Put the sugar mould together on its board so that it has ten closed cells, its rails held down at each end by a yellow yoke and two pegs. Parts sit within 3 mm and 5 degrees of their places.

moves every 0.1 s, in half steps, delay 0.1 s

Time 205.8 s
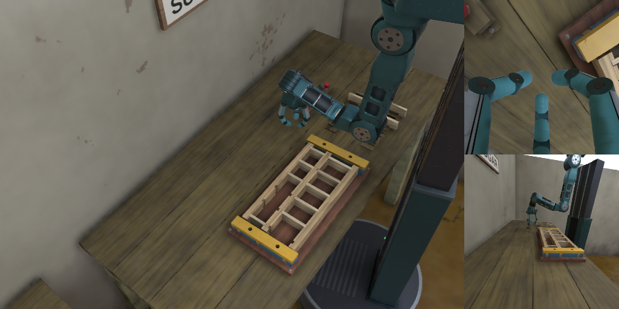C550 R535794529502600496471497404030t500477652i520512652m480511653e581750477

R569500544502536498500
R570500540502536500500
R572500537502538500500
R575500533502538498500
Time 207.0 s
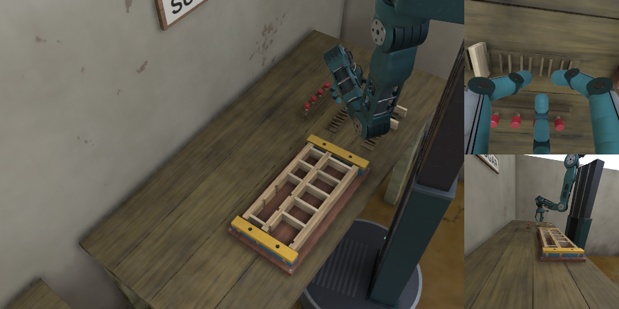C550 R583795548500600498409499458030t500477652i520512652m480511653e584750479

R579500491502536498500
R578502485502538498500
R577504480500538498500
R576508476500536498500
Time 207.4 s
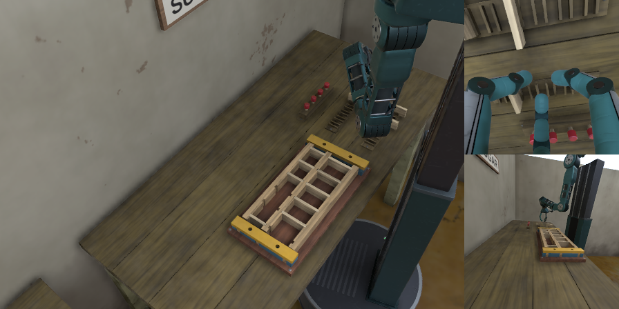C550 R600795546499600499401499484030t500477652i520512652m480511653e585750479

R570512475500534498500
R558518475500530498500
R545520478500522498500
R529522485500514498500
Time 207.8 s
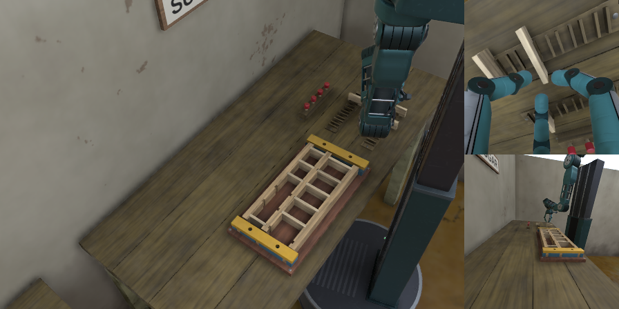C550 R615797541499600500400499510030t500477652i520512652m480511653e586750478

R514518492500508498500
R505510497
hold
hold
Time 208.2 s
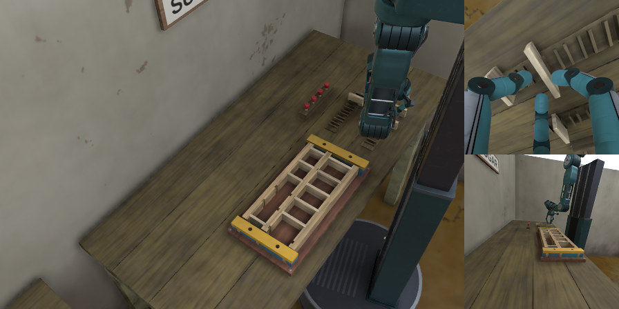C550 R620801539500600500401500517030t500477652i520512652m480511653e586750478

R500506500
R500512500
R500520500
R498526500
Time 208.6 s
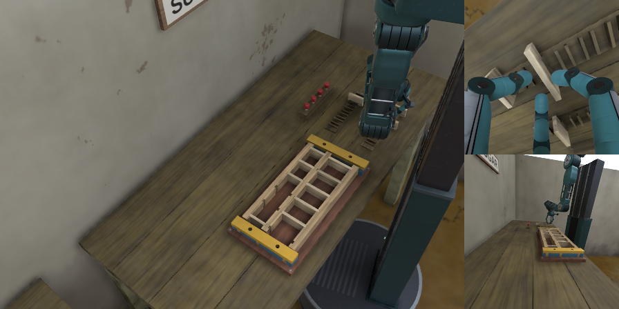C550 R620803539500600500401500517030t500477652i520512652m480511653e586750478

R498522498
R500514498
hold
hold
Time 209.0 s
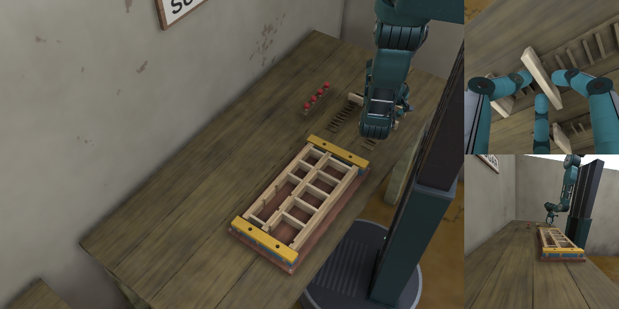C550 R620807538500600500401500517030t500477652i520512652m480511653e586750477

hold
Rt500505500i496498500m505497500
hold
Rt500505500m505497500
Rt500505500i496498500m504498500
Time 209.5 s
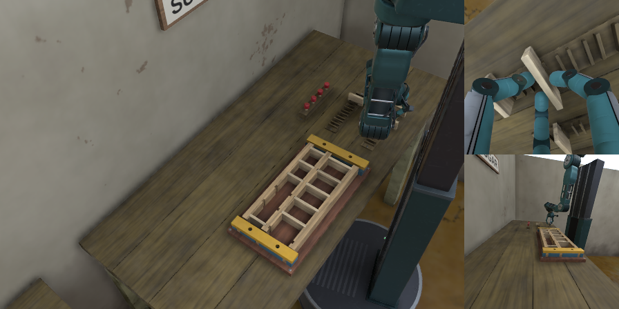C550 R620807538500600500401500517022t500482652i517510652m484509653e586750477

Ri496498500m503498500
Ri496498500
Rt500503498i496498498m505497497
Rt500506497i493496496m509495495
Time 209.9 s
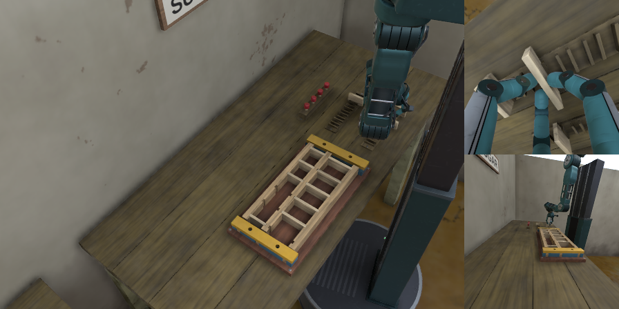C550 R620807538500600500401500517015t500485653i514508653m487508653e586750477

R500496500i492495495
R500490500t500505498m508495496
R500476500t500505498i491495495m508496496
R500460500
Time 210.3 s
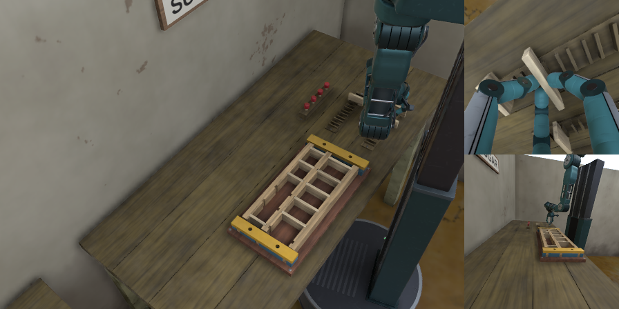C550 R620805538500600500401500517009t500489651i514508652m491505651e586750477

R500452500
R500454502t500502499i491495496m505497497
R500462502i492495496m504498498
R500474500t500501499i493496496
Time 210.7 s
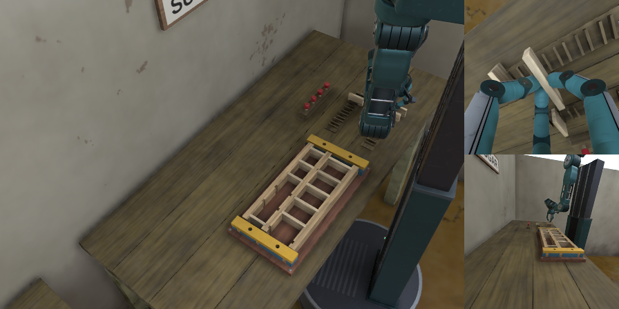C550 R620796539500600500401500517008t500490651i515508652m492505650e586750478

R500486500m503498498
R500494500i493496497
Rt500502499i492495496m504498497
Rt500503498i490494495m506497496
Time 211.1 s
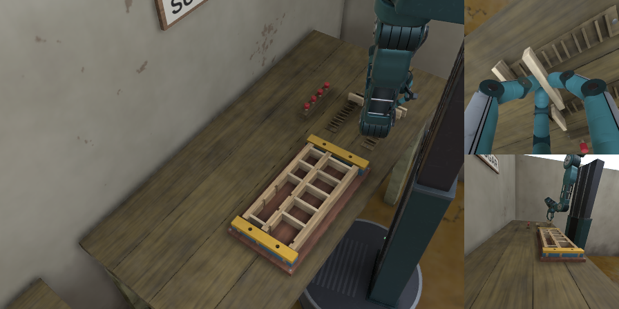C550 R620793538500600500401500517009t500489650i515509652m492505650e586750479

Rt500504498m506496496
R496496499
R492486500500496502500
R480480498500488502500
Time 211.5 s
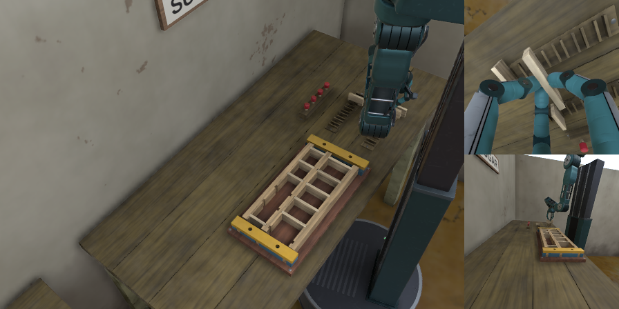C550 R619792538500600500401500516008t500490650i515509652m492505650e586750479

R466482497500476500500
R450488494498468500500
R442492493498466502500
R438496492500464502500
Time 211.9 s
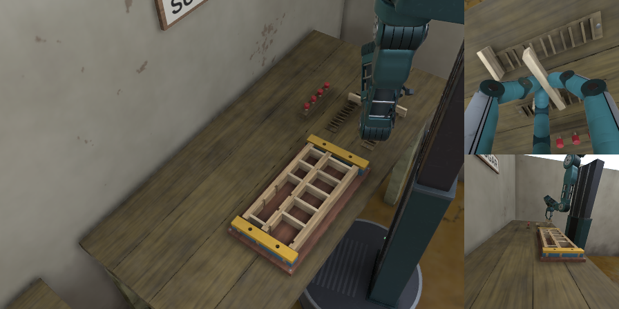C550 R611789538500600499400500498008t500490650i515509652m492505650e585750476

R439498490500462502500
R438500486500462500500
R436500483500464502500
R434500481498464502500
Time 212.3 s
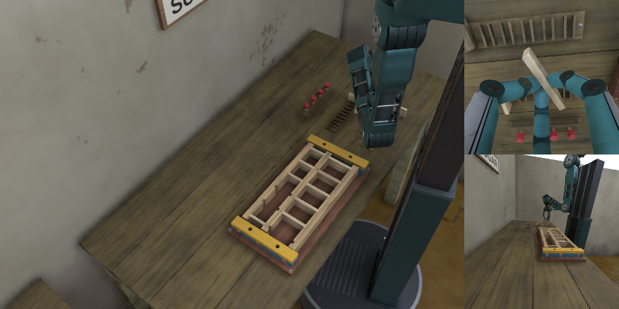C550 R597789535500600499404500471008t500490650i515509652m492505650e585750468

R435500479498464502500
R435500477500462502500
R434500475500462502500
R434500471498464502500
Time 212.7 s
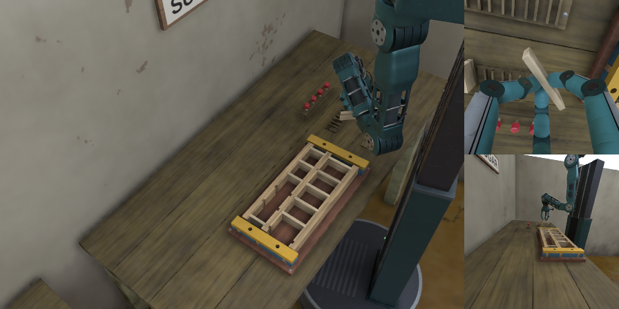C550 R583788530500600498416499445008t500490650i515509652m492505650e588749462

R435500467498464502500
R433500467500464502500
R434500463500464502500
R436500461498462500500
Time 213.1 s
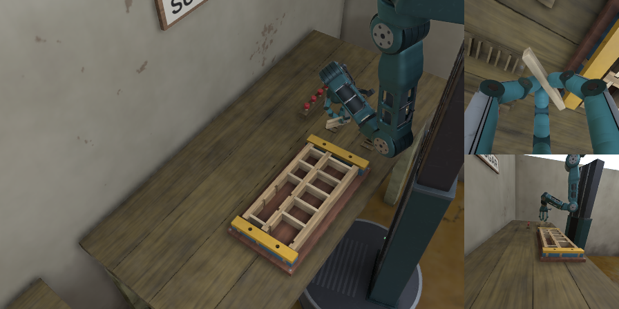C550 R569789523501600498434499425008t500490650i515509652m492505650e594748460

R437500459498462500500
R437500455498464502500
R438500453498464502500
R439500449498464500500
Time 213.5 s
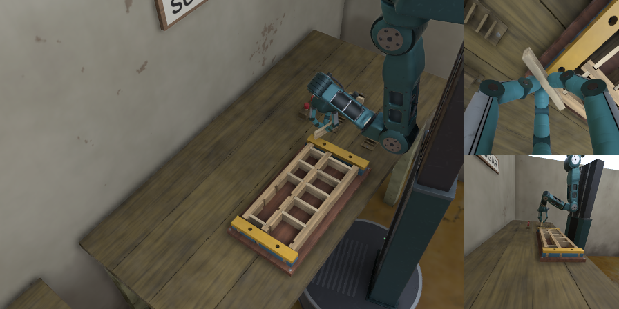C550 R556788514503600497457499410008t500490650i515509652m492505650e599748463

R439500447498464500500
R441500446498464502500
R444500444498462502500
R444500442498462500500
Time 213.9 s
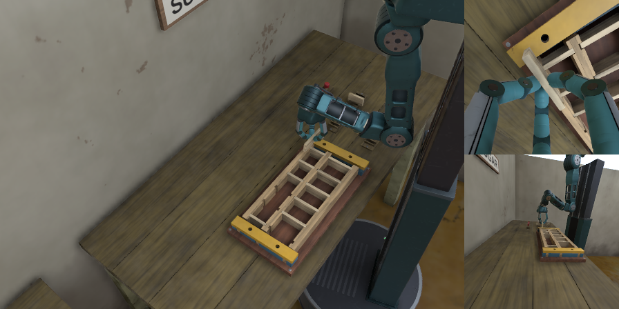C550 R543789502504600498483498401008t500490650i515509652m492505650e600748469

R447500439498464500500
R449500437498464500500
R451500436498464500500
R454500434498464500500
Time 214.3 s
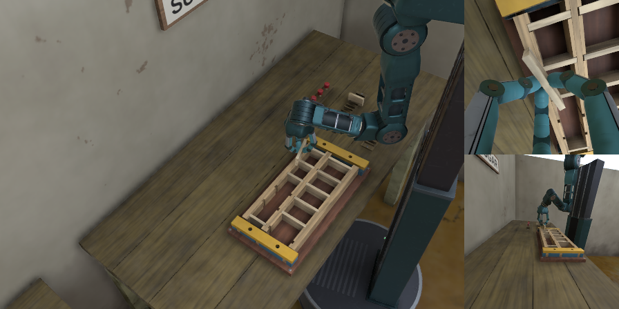C550 R532789489506600499511498401008t500490650i515509652m492505650e595749474

R456500432498462500500
R460500431498462500500
R463498430498464500500
R465498428498464500500
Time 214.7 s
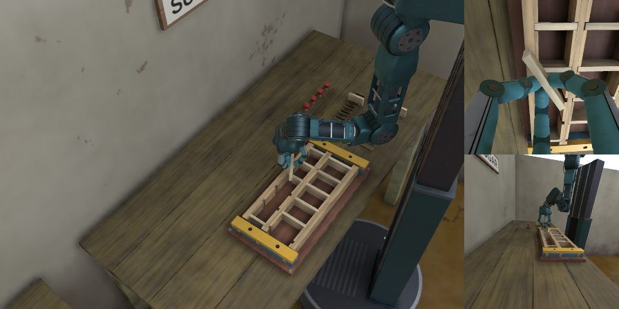C550 R523789474507600500538498407008t500490650i515509652m492505650e588750475

R467500428498464500500
R469500427498464500500
R474500426498462500500
R478500426498462498500
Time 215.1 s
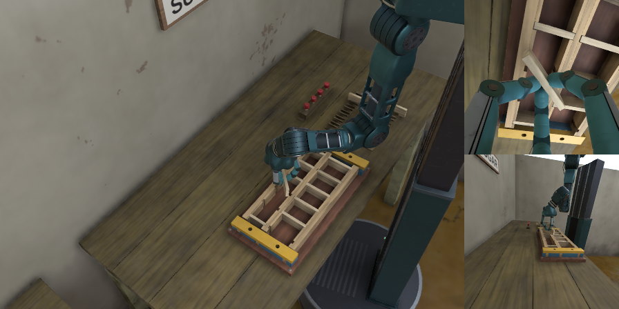C550 R516789458507600501561497421008t500490650i515509652m492505650e581750472

R480500425500464498500
R482498425500464500500
R484500426498464500500
R490500427498464500500
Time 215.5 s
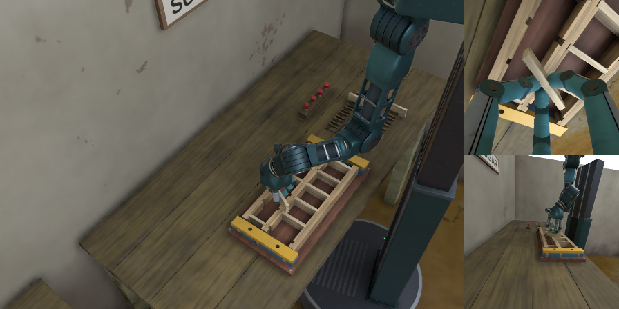C550 R512789442507600504581496441008t500490650i515509652m492505650e574749467

R492502427500462500500
R495504430500464500500
R499506433498466498500
R499508443498470500500
